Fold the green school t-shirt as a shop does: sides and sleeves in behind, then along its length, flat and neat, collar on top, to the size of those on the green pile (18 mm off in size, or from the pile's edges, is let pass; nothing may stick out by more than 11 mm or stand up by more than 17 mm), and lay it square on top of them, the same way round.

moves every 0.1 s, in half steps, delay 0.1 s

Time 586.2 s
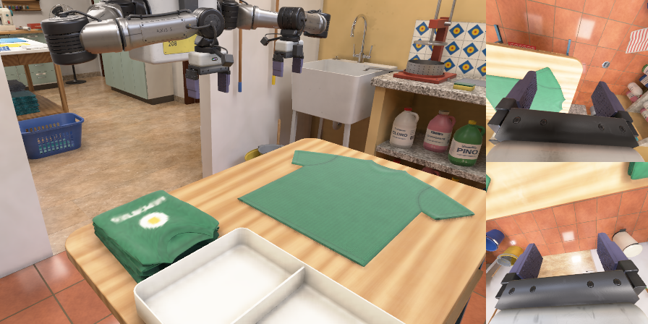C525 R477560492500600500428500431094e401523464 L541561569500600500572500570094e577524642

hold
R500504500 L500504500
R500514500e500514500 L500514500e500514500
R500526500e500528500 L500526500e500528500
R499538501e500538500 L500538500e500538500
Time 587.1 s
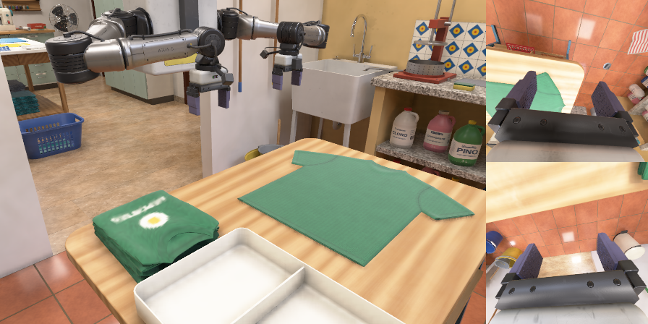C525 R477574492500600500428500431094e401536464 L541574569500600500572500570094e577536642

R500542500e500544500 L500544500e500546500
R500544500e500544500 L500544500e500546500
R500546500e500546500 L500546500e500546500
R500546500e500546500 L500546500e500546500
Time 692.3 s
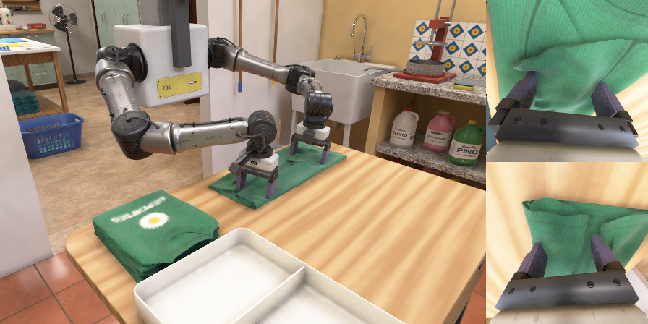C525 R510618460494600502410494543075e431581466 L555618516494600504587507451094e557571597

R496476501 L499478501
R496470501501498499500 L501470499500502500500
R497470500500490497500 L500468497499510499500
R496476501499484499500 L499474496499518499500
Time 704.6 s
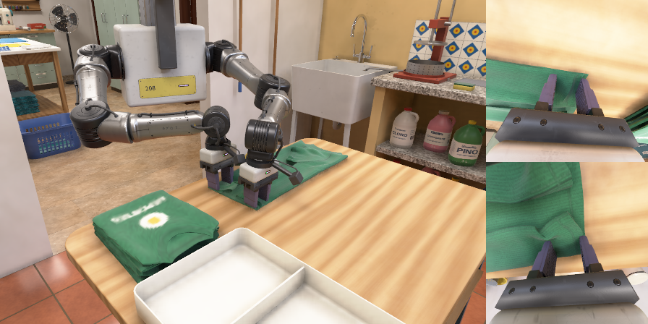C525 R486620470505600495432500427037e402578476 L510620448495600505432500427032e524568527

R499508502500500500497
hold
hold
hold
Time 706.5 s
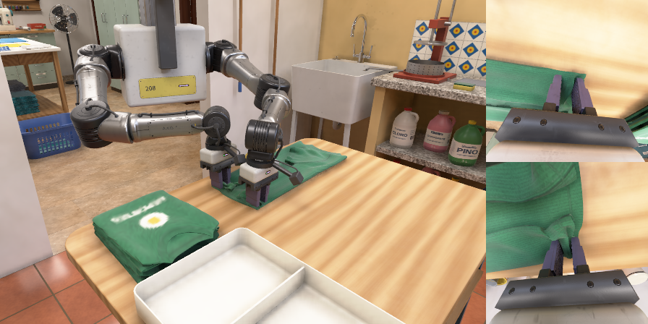C525 R486620470505600495432500427018e402578476 L511620448495600505432500427019e524568527

R497510503
L497510503
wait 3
R497510503502500501491 L497508503502500501490
R497508503502500501491 L497508503502500501490
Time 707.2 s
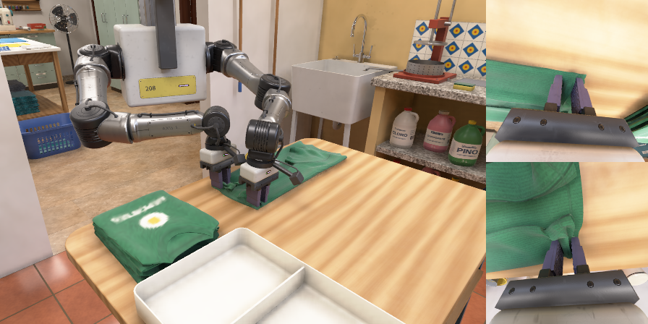C525 R486620470506600495432500427018e402578476 L511620448495600505432500427019e524568527

R497510503501500503491 L497508503500500500490
hold
R497508503500500500495
R497508503500500500495 L497510503501500503494
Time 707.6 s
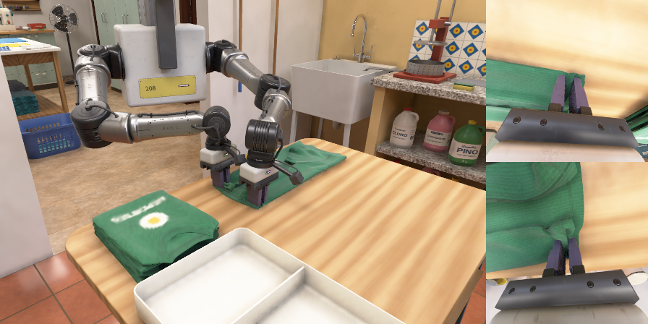C525 R486620470506600495432500427005e402578476 L511620449495600505432500427010e524568527

L497510503501500503495
R497510501
L497508503
R495508502501500503490
L497508503500502500490
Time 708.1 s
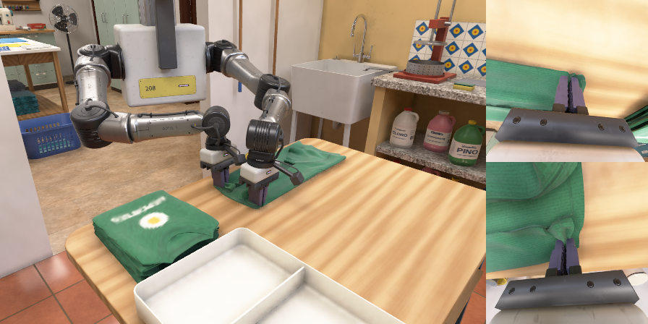C525 R486620470506600495432500427004e402578476 L511620448495600505432500427004e524568527

R497510501
L497508503500500500500
hold
hold
hold
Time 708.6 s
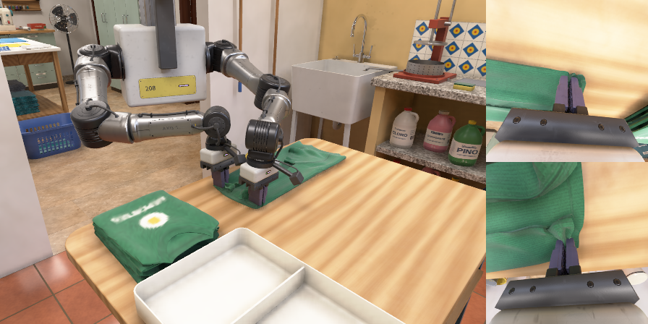C525 R486620470505600495432500427004e402578476 L511620448495600505432500427004e524568527

R497504503500502500500 L496504505
R499498504 L498498506
R500490504 L500488506
R504480506 L504480506
R506474507 L507474505
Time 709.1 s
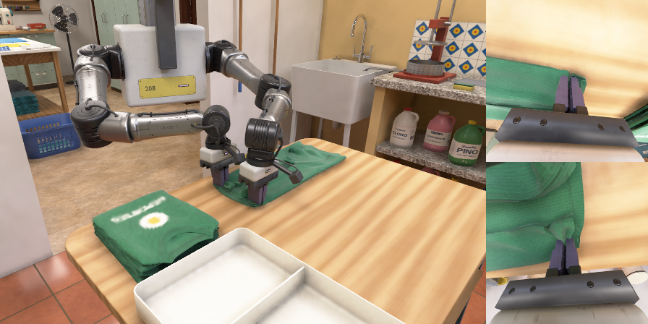C525 R486618471505600495431500427004e402577476 L510618450495600505432500427004e526567528

R509472506 L507472505499500502500
R508472507 L508472507
R509472510 L509472510
R509472510 L509472510
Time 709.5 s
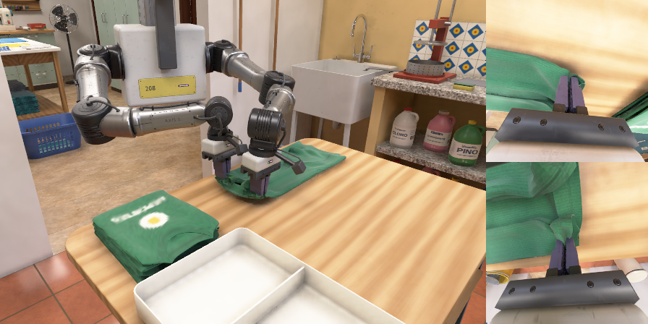C525 R488611473505600495431500427004e404574476 L512611451494600504432499427004e529565530

R511472511 L511472509
R513474512 L511474511
R513474512 L513474512
R511476511 L514476514
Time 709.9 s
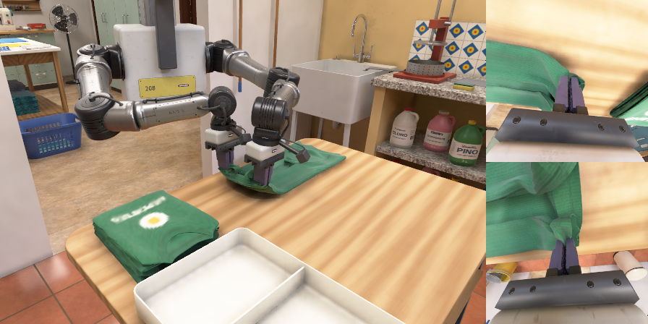C525 R490606475505600495431500427004e407571476 L514606453494600504432499427004e533562532

R512476513 L512476513
R514478514499500502500 L512478513499500502500
R514478514 L514480514
R516480515499500502500 L516480515499500502500
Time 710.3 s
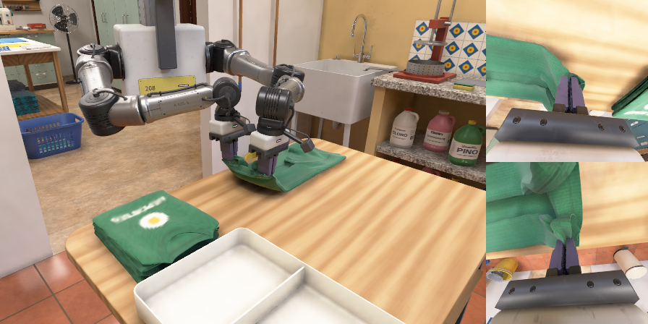C525 R493601478504600494431499427004e411568477 L517601456494600504432499427004e537561535

R517480517499500502500 L517480516499500504500
R517480517497500503500 L517480517
R517482517 L519482518497500501500e526490521
R517484517499500502500 L517484517497500503500e525490519
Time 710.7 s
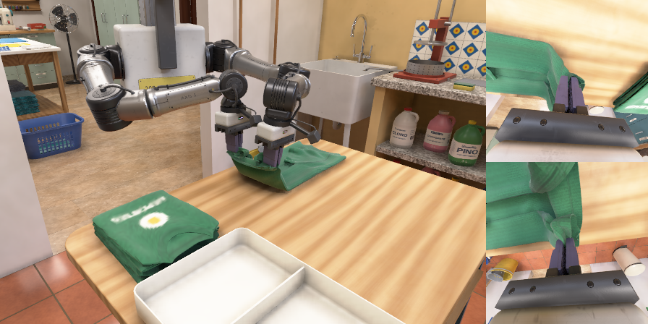C525 R496596482503600493431497427004e416565479 L521596460492600503432497427004e542559539

R516486515499500502500 L516486515e521490517
R513490512 L513490512e514494512
R508492507 L508492507e509498510
R504496506 L503496503
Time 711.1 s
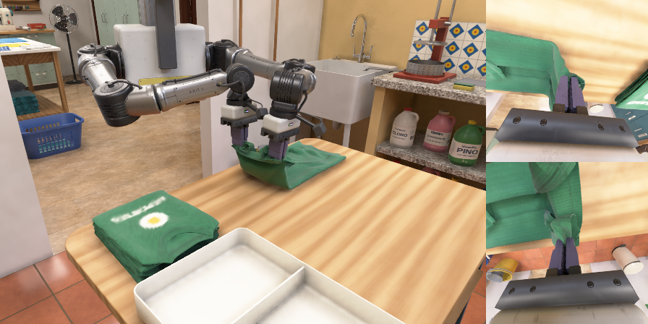C525 R499594484502600492431496427004e419564480 L524594463491600502432495427004e546558541

hold
hold
hold
R500500500499500502500 L499500502
B497505500
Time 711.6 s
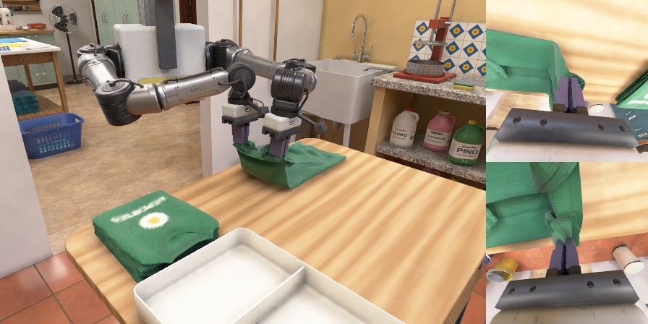C525 R500593485502600492432495427004e419563480 L524593463491600502432495427004e546558542

B494514500
B491525500
B488534500
R505500504 B485540500
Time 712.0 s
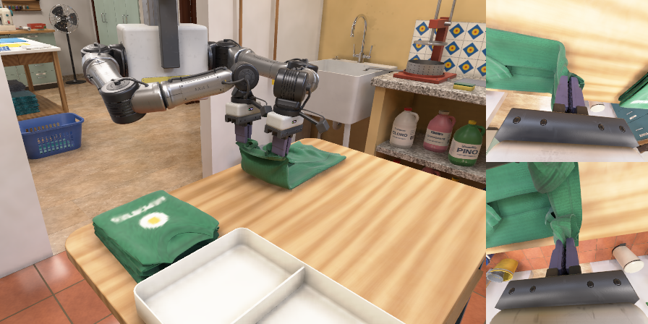C525 R505593490501600492432495427004e427563487 L529593469491600502432495427004e553558549

B484543500
L497502501499500502500 B484543500
B485540500
B487536500
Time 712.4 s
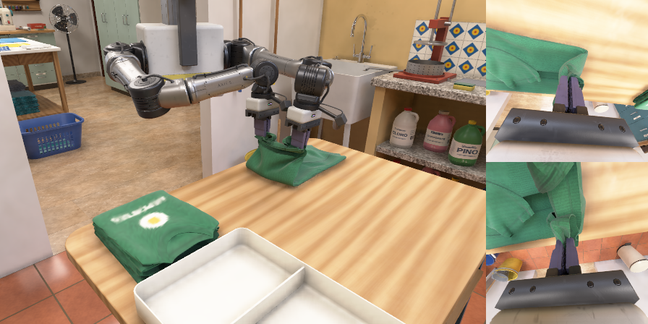C525 R519593505501600492432495427004e441563501 L544593483490600502432495427004e568558563

B489529500
B492519500
B497509501
hold
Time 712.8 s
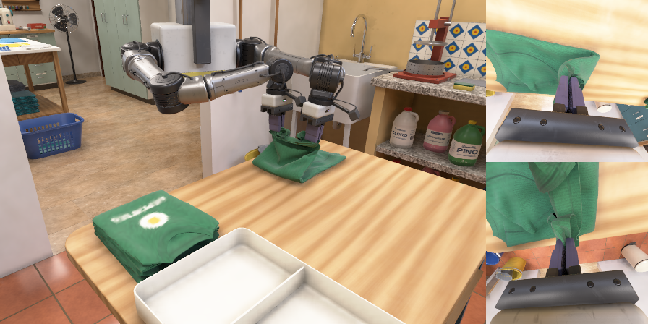C525 R528593514501600492432495427004e448563508 L553593492490600502432495427004e575558570

hold
hold
hold
hold
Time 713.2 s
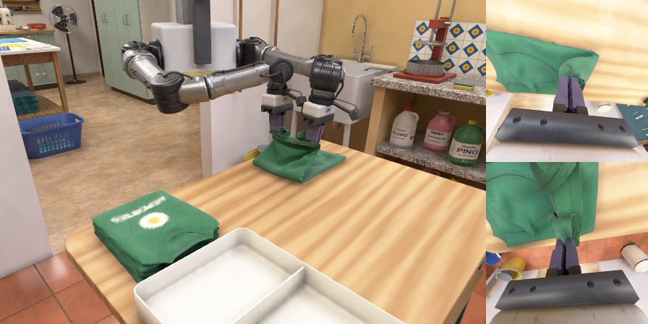C525 R528593513501600492432495427004e448563508 L552593491490599502432494427004e574558570

hold
hold
hold
hold
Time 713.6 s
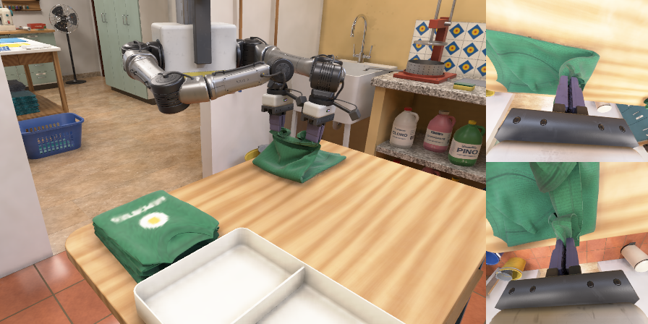C525 R528593513501600492432495427004e448563508 L552593491490599502432494427004e575558570

hold
R497500497 L497500497 B499501501
R490500492500502500500 L489500489500502500500 B499502503
R482500486 L481500484 B498505506
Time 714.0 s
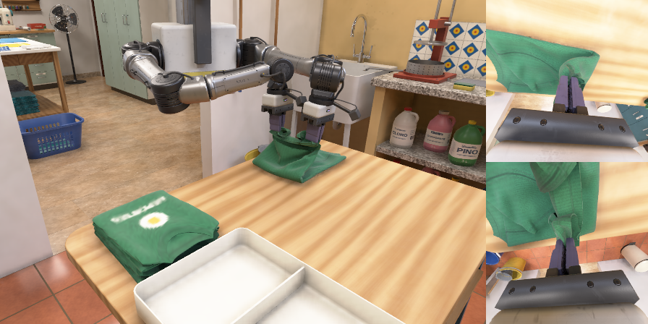C525 R528593513501600492432495427004e448563508 L552593491490599502432494427004e574558570

R476500479500504500500 L472500478500504500500 B497508508
R469500476 L466500473500504500500 B497510510
R465500474500504500500 L461500468500504500500 B496511512
R460500467500506500500 L454498465498506499500 B495513514
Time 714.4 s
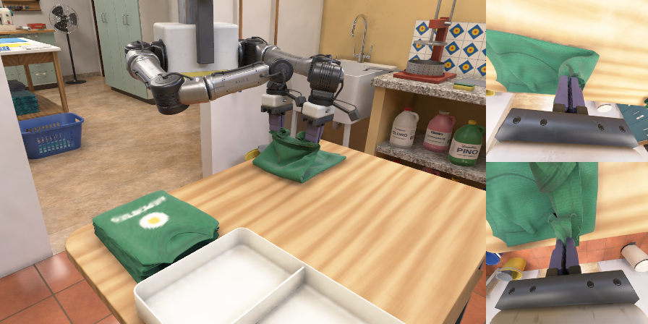C525 R528593513501600492432495427004e448564507 L552593491490599502432495427004e571557570

R456500467500506500500 L448500464498506499500 B495514515
R455500468500506500500 L451500462500506500500 B496514516
R454500467500506500500 L452500462500506500500 B496514515
R457500466500506500500 L452498461498506499500 B496514514
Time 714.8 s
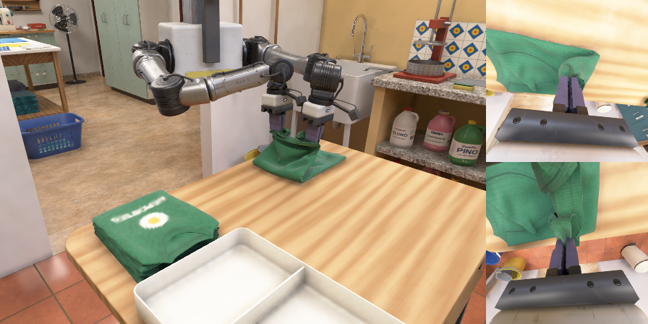C525 R528593513501600492432495427004e448565507 L553593492490599502432495427004e568556571

R459500470502506501500 L454500466500506500500 B496513513
R465500475 L463500472500504500500 B497511512
R470500480499504502500 L467500476 B498509510
R478500481 L475500480498502499500 B498507508
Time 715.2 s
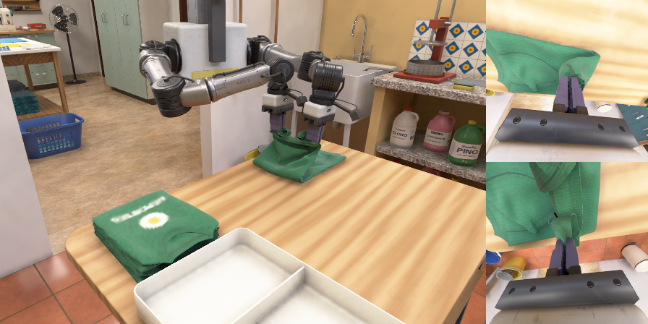C525 R528593514501600492432495427004e449566508 L553593492490599502432494426004e563555572

R483500489500502500500 L482500488500504500500 B499505505
L491500495
R499500497
Re497492498
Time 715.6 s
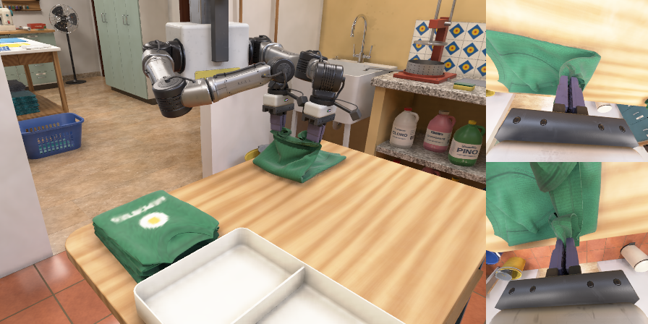C525 R529593514501600492432495427004e449566508 L553593492490600502432494427004e561554572

hold
hold
hold
L500500500
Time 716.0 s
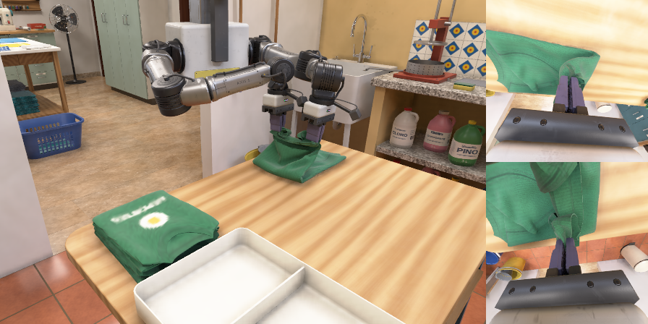C525 R528593513501600492432495427004e449565508 L553593492490600502432494427004e561554572

R502500501 L500500500
R504500505499500502500e504490500 L504500505499500502500
R509500509e509482500 L509500509496500503500
R515500515496500503500e517478503 L513502514496500503500
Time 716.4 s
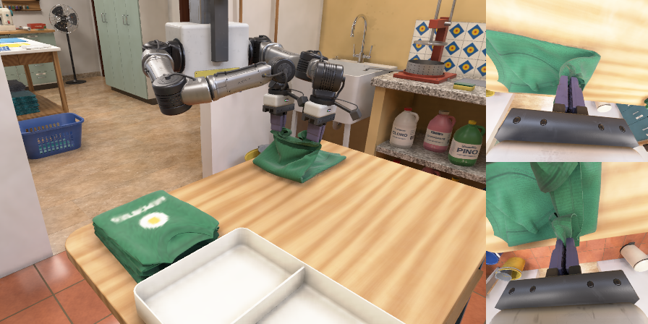C525 R529593514500600492432494427004e450563508 L554593493489599500432493427004e564555574

R517502519495502504500e520478505 L516504516495502504500
R518504521495502504500e522474506 L519504520495502504500
R518504521495500504500e524472506 L521504521495500504500
R519504520493500505500 L519506520494500506500
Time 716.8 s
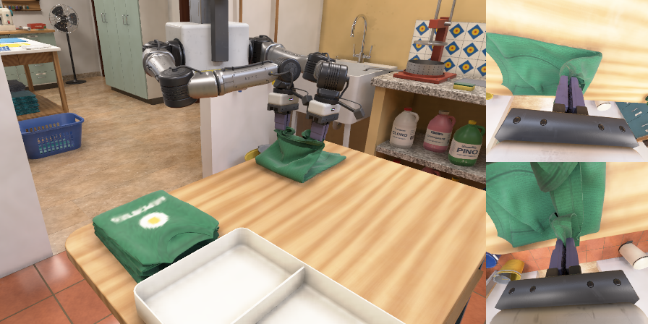C525 R533594519497599488432489428004e455558509 L558594497487599497432489428004e572558579

R521506521494500506500 L518508521494500506500
R520506522495502504500 L518506521494500506500
R518508521495500504500e530482512 L517508519494500506500
R517510519494500506500e530468512 L517512519494502506500
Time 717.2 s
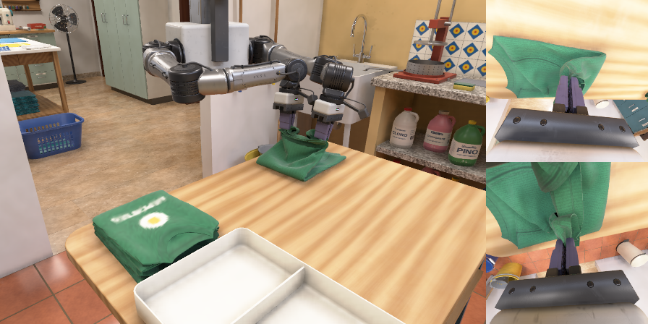C525 R538596524492598483432482428004e461556512 L562596502482598492433482428004e580561585

R517512519494500506500 L517512519494502506500
R519514520494500506500 L517514519496500507500
R519514520494500506500 L517514519494500506500
R517518519494500506500 L518518517494500506500
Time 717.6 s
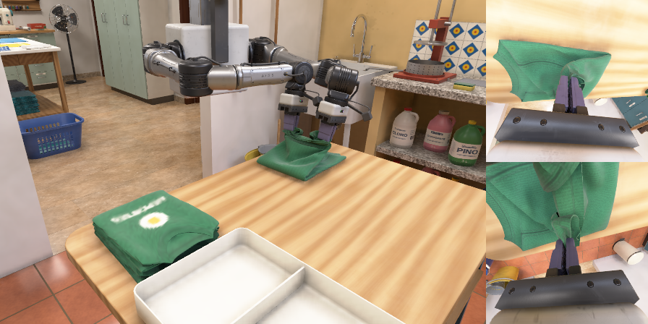C525 R541599527488597479433477429004e468554515 L565599505478597489433477430004e585566591

R515518518494500506500 L518518517494500506500
R515518518493500505500 L514518517494500506500
R515518518494500506500 L514518517494500506500e519512527
R515520515494500506500 L515520515493500508500
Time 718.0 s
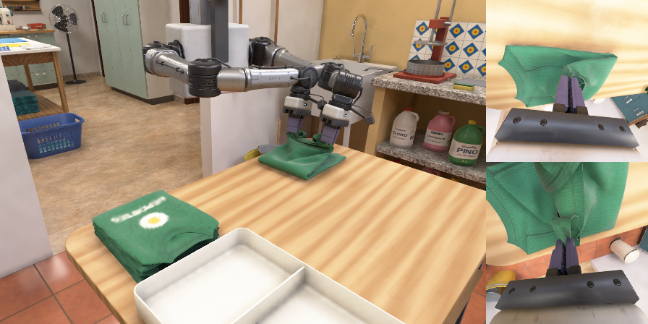C525 R544603531484596475434471430004e474555519 L568603509474595485434471431004e590569597

R515522515493500508500 L513522514493500508500
R514524517493500508500e531496522 L511524513493500508500
R513522514493500505500e528486520 L511522513493500508500e514518524
R510522510493500505500e522496519 L512524511494500506500
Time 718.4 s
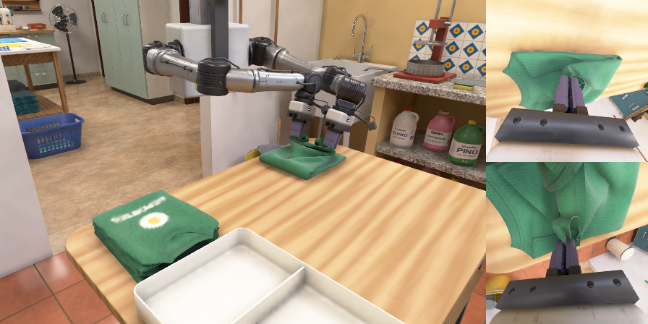C525 R547608535479593470436464432004e480554524 L571608512469593480436464432004e593574602

R510522510494500506500e523504520 L509522508494500506500e509512521
R509526509494500506500 L507526508494500506500e508526518
R505520507495500504500 L504522509495500504500
R503512506498500503500 L504512505496500503500
